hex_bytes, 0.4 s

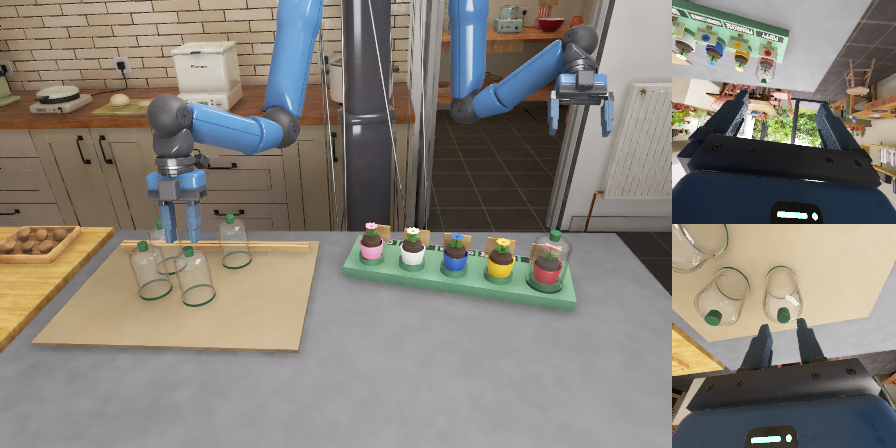R -309 439 739, -2 97 -25, 100 0 -7, 36. L 513 326 947, -18 67 -72, 97 0 -24, 94. Base. Camera 1487, -2 50 87, 100 4 0

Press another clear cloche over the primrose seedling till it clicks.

82A8078708008008009D6800800800800800800000800800800
